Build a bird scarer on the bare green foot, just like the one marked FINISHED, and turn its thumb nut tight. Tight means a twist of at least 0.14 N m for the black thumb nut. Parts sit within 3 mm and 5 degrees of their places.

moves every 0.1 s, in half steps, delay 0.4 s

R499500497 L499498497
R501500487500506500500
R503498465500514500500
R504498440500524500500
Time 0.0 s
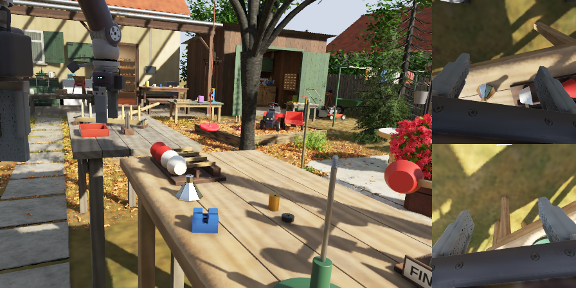C512 R446525326499600500499500600094e408409318 L425534486500600501498499600094e404422449

R503500417500534500500
R498500409500538500500
R494498416498536499500
R490498435498528499500
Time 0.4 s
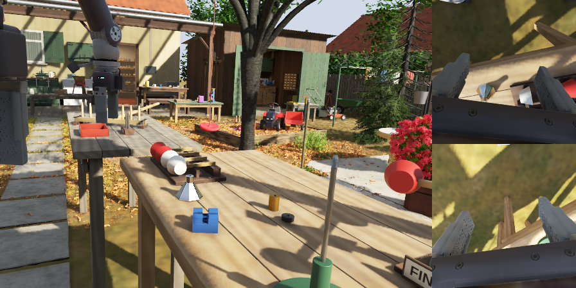C512 R447525320499600500508500600094e409409316 L426534486500600500498500600094e404422449

R491500454498520499500
R495500472497512501500
hold
L498498499
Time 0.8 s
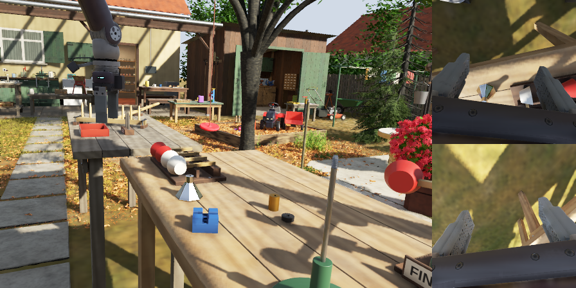C512 R447525304499600501533499594094e408409309 L426534486500600501498499600094e404422449

R498498499
hold
hold
hold
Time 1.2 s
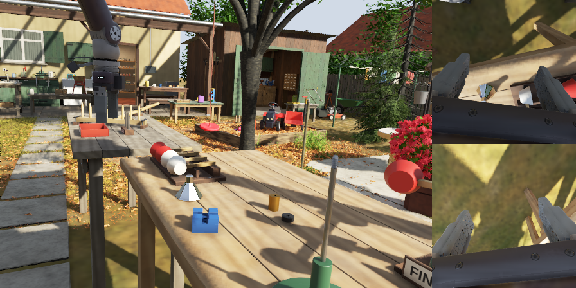C512 R447525300499600500538500593094e409410308 L425534486500600501498499600094e404422449

R497498496 L497496496
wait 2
R497500498
B503503496
B509509486
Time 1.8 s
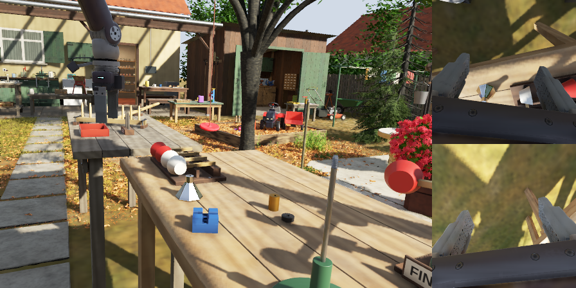C512 R446525300499600500538500593094e408409308 L425534486500600501498499600094e404422449

B519517472
R507500504500500500500 B528526458
R510500506 B537533446
B543537437
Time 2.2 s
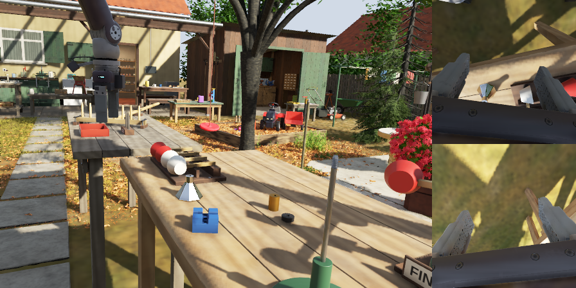C512 R446525300499600501540500592094e409409309 L430533486501600501501499600094e407422450

B547540432
B548542429
B548542430
B546539433
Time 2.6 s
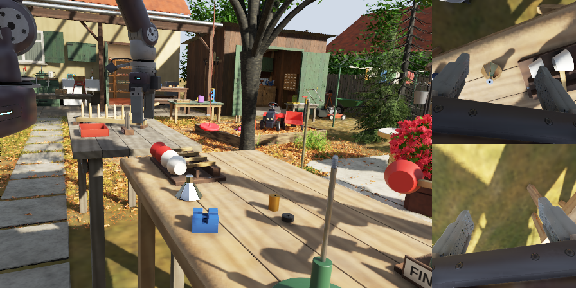C512 R451525302500600501553500585094e415409316 L462534488501600501515499599094e435422455

B541535440
B534530450
B526523462
B516515476
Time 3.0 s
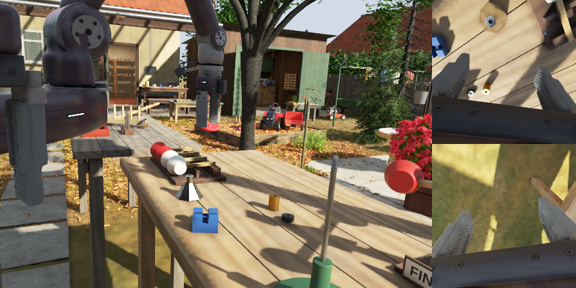C512 R459525303500600501569500572094e426409324 L507534483500600500535500594094e473421456

B506506490
hold
hold
hold
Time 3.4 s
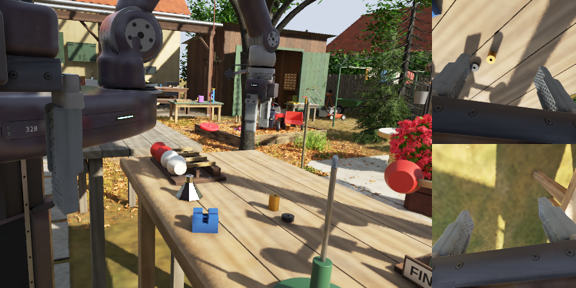C512 R464525302499600501577500564094e432409327 L533534475500600501546500589094e495421453

hold
hold
hold
hold
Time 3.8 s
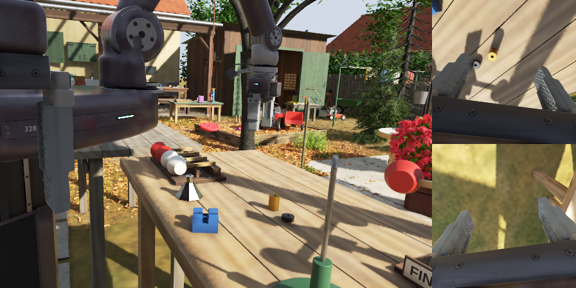C512 R462525302500600501577500563094e433409327 L532534475501600500546499589094e496421453

hold
L501516489501510503500
L509538480504520509500
L516558475514530519500
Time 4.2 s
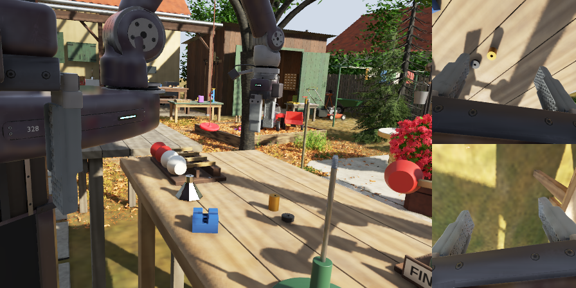C512 R463525302500600501577500563094e433409327 L533534475500600500546499589094e496422453

L520570472525538530460
L520576472531540535460
L521572475535540536476
L520568477534538528500
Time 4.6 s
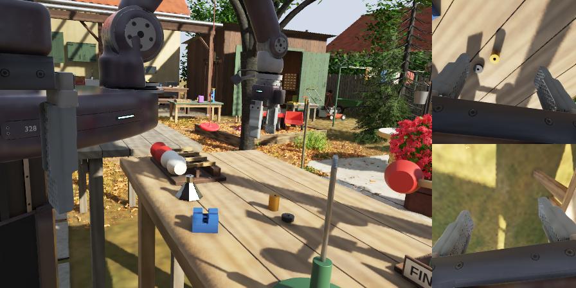C512 R462525302500600501577500563094e433409327 L535543471491599508561500580090e504427452

L520562477528534520500
L515546481517526510500
L510530487507518504500
L503514495
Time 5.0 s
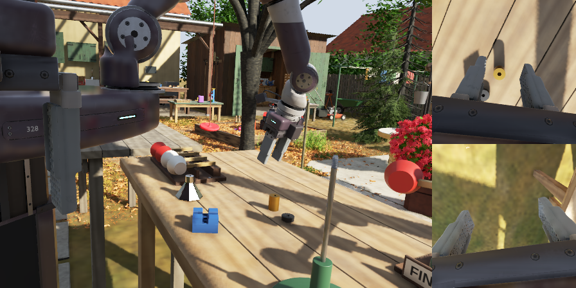C512 R463525302500600501577500563094e433409327 L540559466473590535581500559050e521445441

hold
hold
L498498499
L498502499
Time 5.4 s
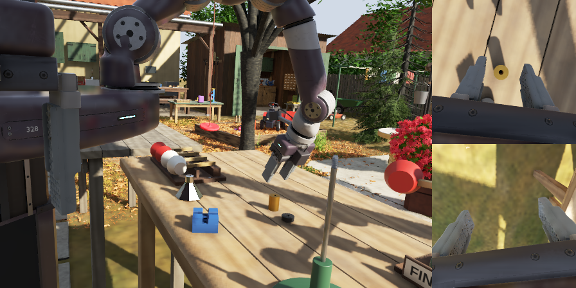C512 R463525302500600501577500563094e433409327 L542565463474587543586501550050e526453436

L498518499501502498500
L500536500
L501554498
L498562499
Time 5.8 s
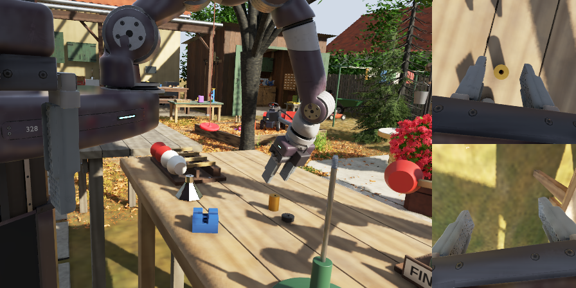C512 R463525302500600501577500563094e433409327 L542565463475587543586501550050e526454436

L498554499
L497536501
L497516501
L497504498
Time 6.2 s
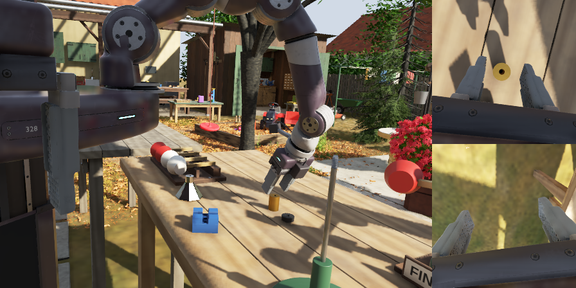C512 R463525302500600501577500563094e433409327 L543578463475587543587500550050e529463436

hold
hold
L498498499501500498460
L498494499501500498460
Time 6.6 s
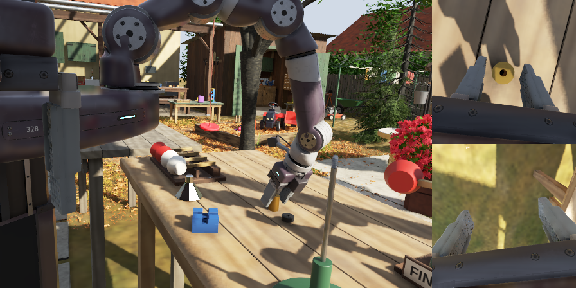C512 R463525302500600501577500563094e433409327 L543581463475587543587500550050e530468436

L497478496500502500470
L498456492500504500500
L494440469500514500500
L492430445500526500500
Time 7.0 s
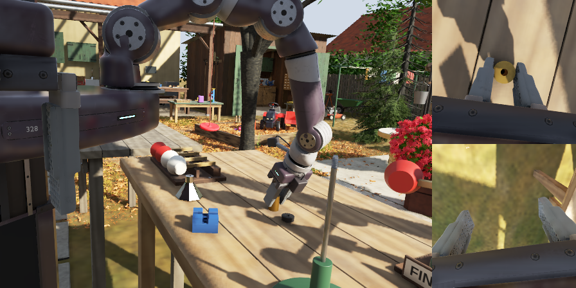C512 R463525302500600501577500563094e433409327 L543581463476587544587499549027e530467436

L488426422499536502500
L485424407501542503500
L485426400501546503500
L486428398501546503500
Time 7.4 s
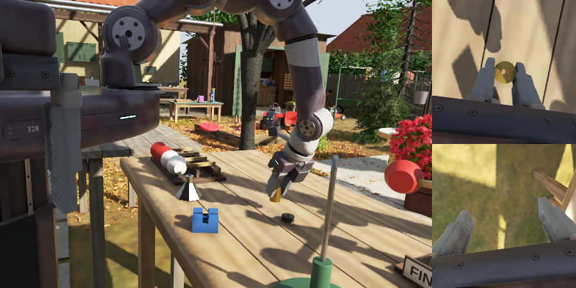C512 R463525302499600501577500563094e433409327 L542570457481587546592499540027e526456430

L487430396501548503500
L486432394501550503500
L488436390501550503500
L487440387501550503500
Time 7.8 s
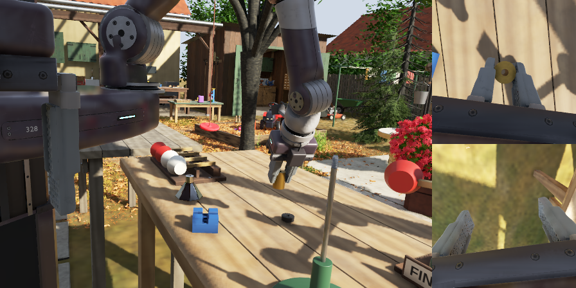C512 R463525302499600501577500563094e433409327 L539554436496586550600500508027e516441414

L488442386502552501500
L488440386500554500500
L491440385499552502500
L491440385501552503500
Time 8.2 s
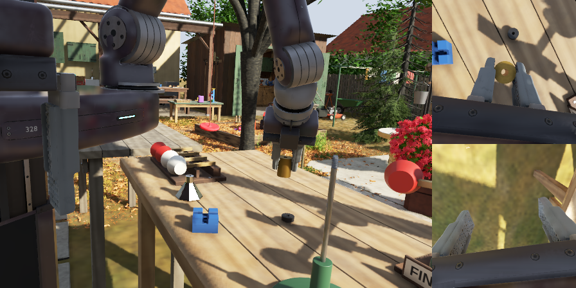C512 R463525302499600501577500563094e433409327 L537541413514586549596501472027e502430401

L494438384502554501500
L495438385500556500500
L499442392500554500500
L502450402500548500500
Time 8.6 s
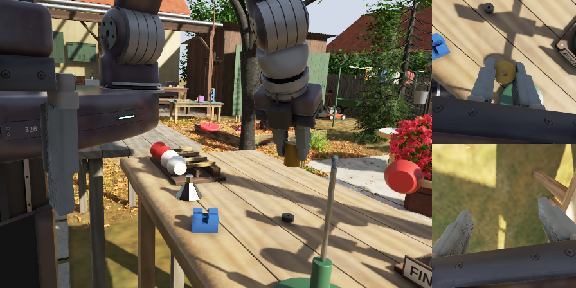C512 R462525302500600501577500563094e433409327 L535529388531585542578502437027e490423393

L504462427499538502500
L504476452499526502500
L502486476
L499494493498504499500
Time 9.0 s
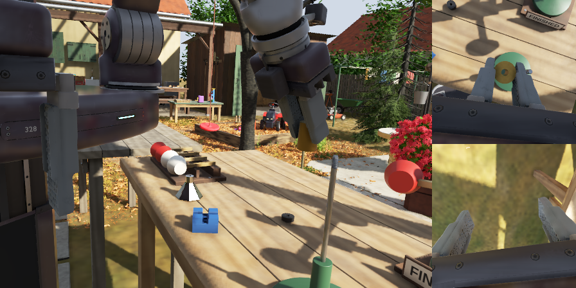C512 R462525302500600501577500563094e433409327 L534517366545585528549503413027e482419391

hold
hold
L499496502
hold
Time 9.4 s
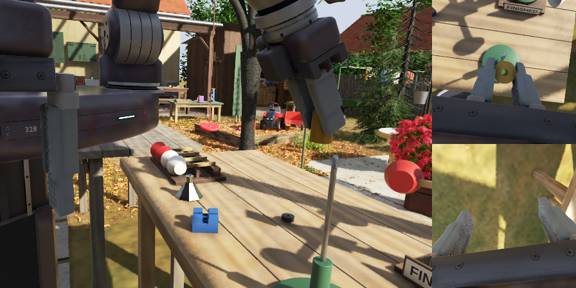C512 R463525302500600501577500563094e433409327 L535514359547585522538502408027e481419390

L503498504
L510500506
L517502510501500498500
L524504514
L522506514501500498500
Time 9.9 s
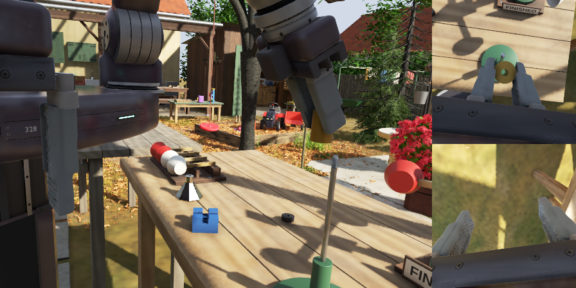C512 R463525302500600501577500563094e433409327 L535514359547585522538502408027e481419390

L516508512
L509510508501500498500
L504510505
L501510503
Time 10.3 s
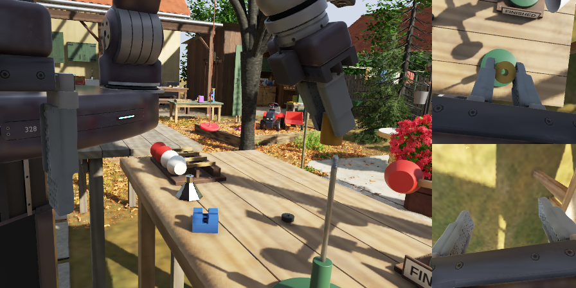C512 R463525302500600501577500563094e433409327 L540515361548585522538503408027e483420390

L498510503
L498510503
L499508502
L499506502
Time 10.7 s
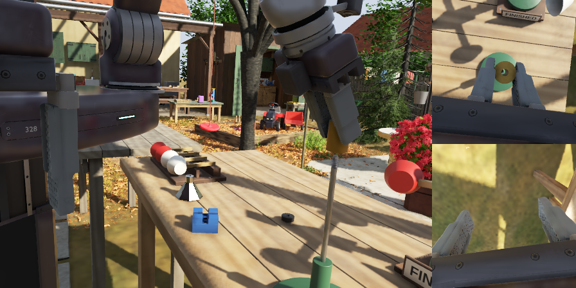C512 R463525302500600501577500563094e433409327 L542518362548585523538503408027e485421389

hold
hold
hold
hold
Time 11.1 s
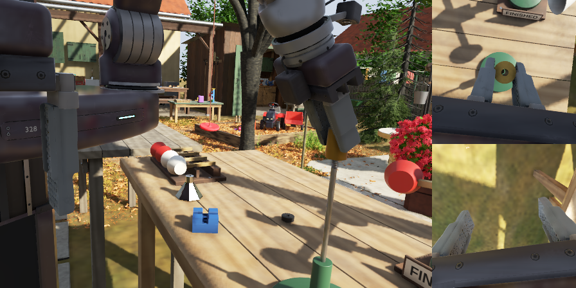C512 R463525302500600501577500563094e433409327 L542520362548585523538503408027e486423388

hold
L498498503
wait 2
L499496502
hold
L499498502
L497504501
L497512501
L497516501
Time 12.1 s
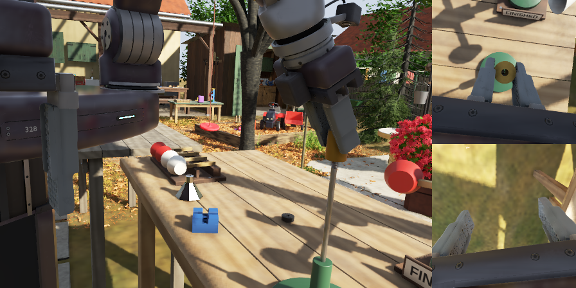C512 R463525302500600501577500563094e433409327 L542520362548585523538503408027e486423388

L498516499
L499518502496500503500
L500522504491500504500
L500532504
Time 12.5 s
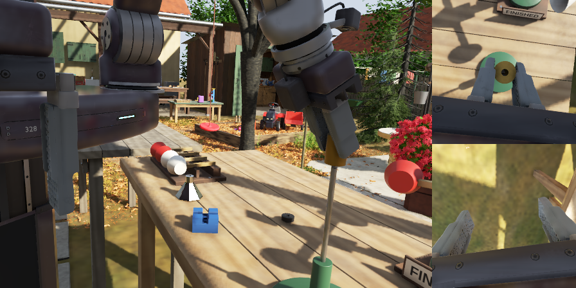C512 R463525302500600501577500563094e433409327 L542523362548585523538503408027e486424387

L498544503
L499558502
L499566502
L499570502498502499500
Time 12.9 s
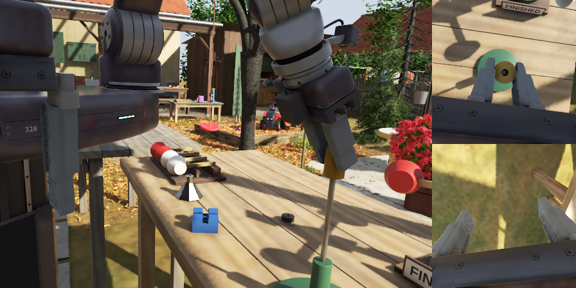C512 R462525302500600501577500563094e433409327 L542530362546586520538500408027e488426387

L499572502
L499570502
L499564502
L499550502
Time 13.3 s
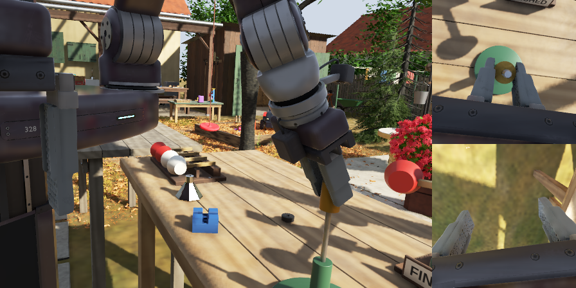C512 R463525302500600501577500563094e433409327 L542543362547586519538500408028e492435381

L499532502
L498514503
L498502503
hold
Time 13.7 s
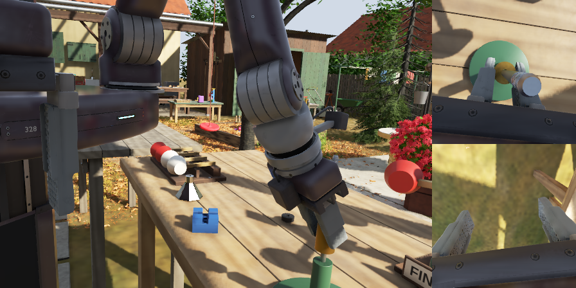C512 R463525302500600501577500563094e433409327 L542557362547586519538500407027e496446377

hold
L499498502500500500516
hold
L499496502
L497494501
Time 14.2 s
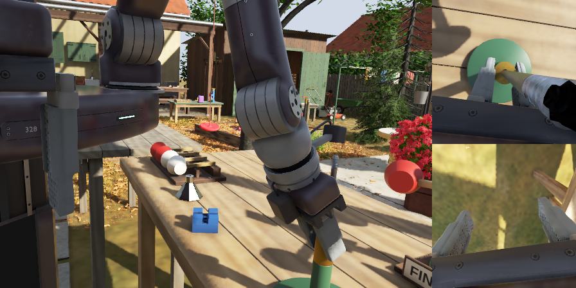C512 R463525302500600501577500563094e433409327 L542559362547586519538500407027e496447377

L488478498
L476462494500498500500
L463464497500488500500
L450474507500474500500
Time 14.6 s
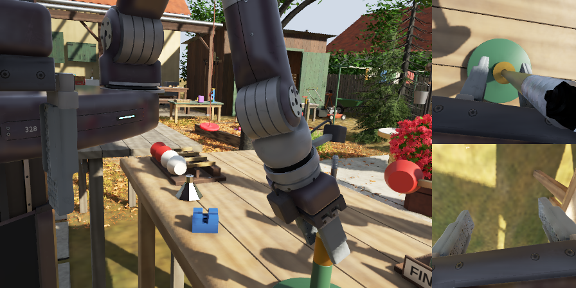C512 R463525302500600501577500563094e433409327 L542558362547586519538500407043e496447377

L440486521500456500500
L434496536500442500500
L437502556500430500500
L446506573500422500500
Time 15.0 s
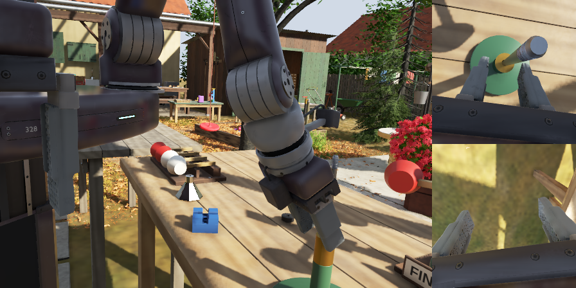C512 R462525302500600501577500563094e433409327 L535552362545586523546500411043e491441376

L454508582499420502500
L458510587501420503500
L459512585501418503500
L459516582500418500500
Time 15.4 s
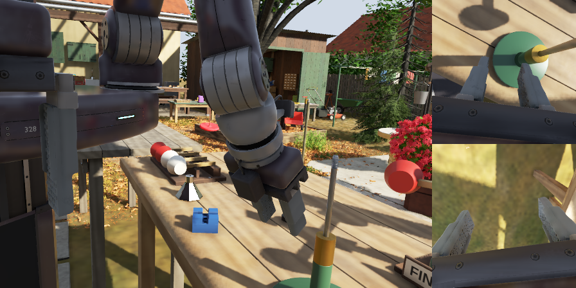C512 R462525302500600501577500563094e433409327 L523551370533586538578499437043e489441376

L458516580500418500500
L459516578502420501538
L462518577502420501500
L466518577500420500500
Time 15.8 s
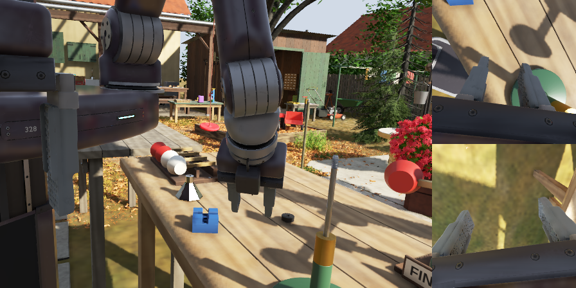C512 R463525302500600501577500563094e433409327 L515554387505587549600500491043e496441381

L469518576500420500500
L473516577500422500500
L473518577500422500500
L473518572500424500500
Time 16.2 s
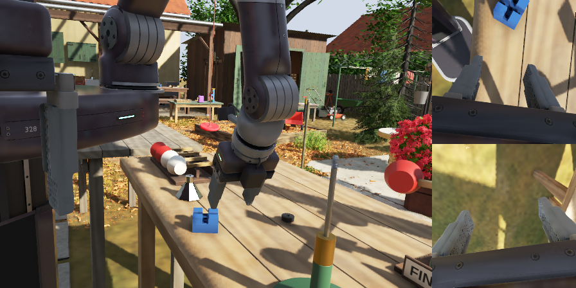C512 R463525302500600501577500563094e433409327 L507558403476587544587499549082e507442393

L475518566500428500500
L478516556501436498500
L483512543503452499500
L490506531502468501500
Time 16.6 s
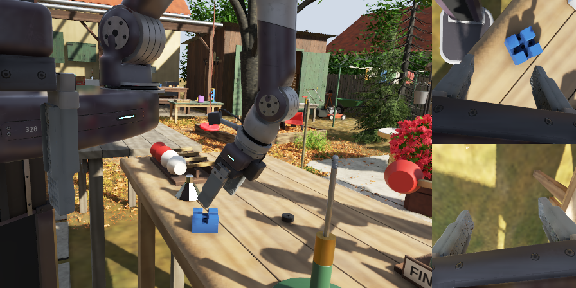C512 R463525302500600501577500563094e433409327 L501563422454587519538500593081e516445414

L497502514500484500500
hold
hold
hold
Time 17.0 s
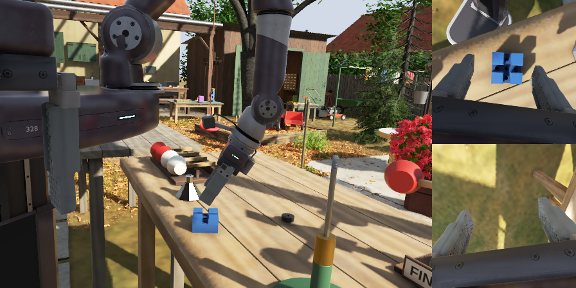C512 R463525302500600501577500563094e433409327 L497566431450587501503500600081e519447431

L499498502
L499508502
L497526501500498500500
L497544501
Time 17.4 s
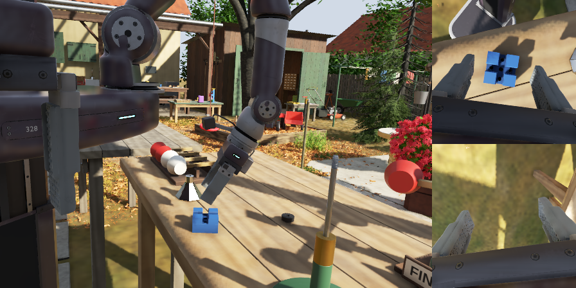C512 R463525302500600501577500563094e433409327 L497566432450587499498500600081e519447432

L499556502501498498500
L497556501
L498544499
L498526499
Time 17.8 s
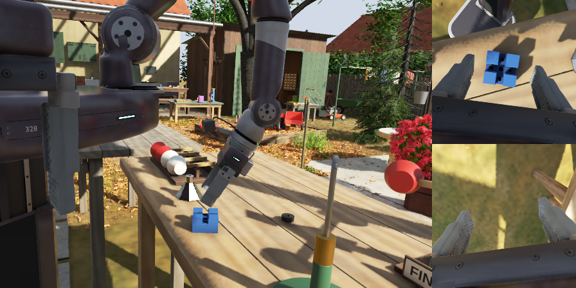C512 R463525302500600501577500563094e433409327 L497570432450587499498500600081e521453433

hold
L497500501
hold
hold
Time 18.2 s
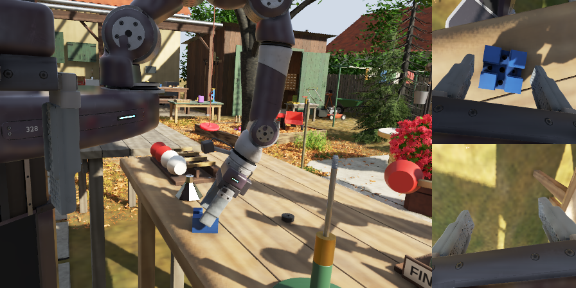C512 R463525302500600501577500563094e433409327 L497581432450587499497500600081e524462433

L497498501500500500460
L497494501500500500460
L498478499500504500460
L501460494500510500490
L505450480500526500490
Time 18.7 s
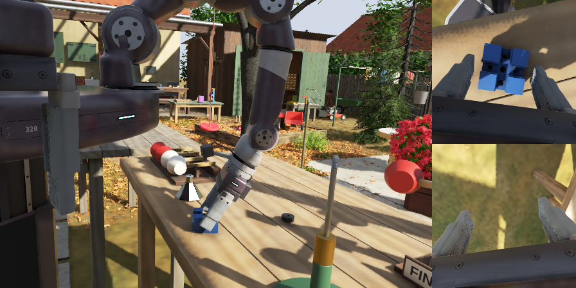C512 R463525302500600501577500563094e433409327 L497581432450587499497500600081e524462433

L509446464500542500490
L514440451499560502500
L518436444498570503500
L520436440498574503500
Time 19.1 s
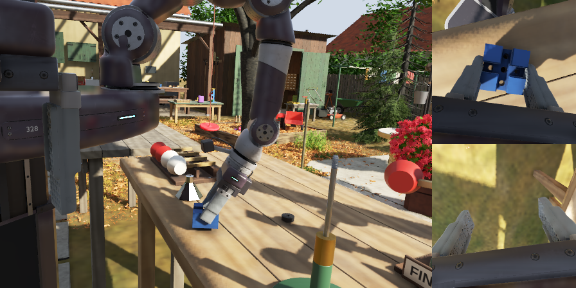C512 R463525302500600501577500563094e433409327 L498576431450587502503500600057e522455429

L521436438498574503500
L523436438499576502500
L523438438501576503500
L524442436501576503500
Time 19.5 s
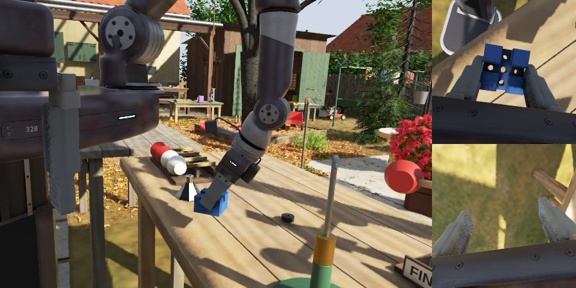C512 R463525302499600501577500563094e433409327 L501563420456587523547500589057e514444408

L525446434501574503500
L528448433501574503500
L529450432501576503500
L530448430502576501500
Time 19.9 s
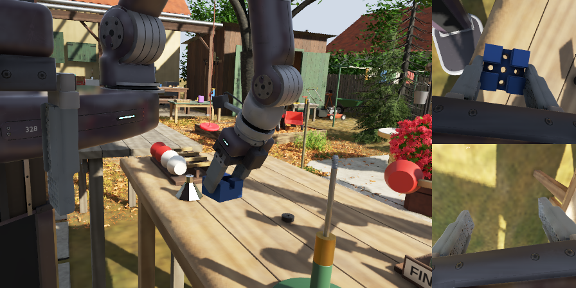C512 R463525302500600501577500563094e433409327 L506550406474586544587501550057e501434394

L530446430502574501500
L532446426502574501500
L535446426500574500500
L537444422500576500500
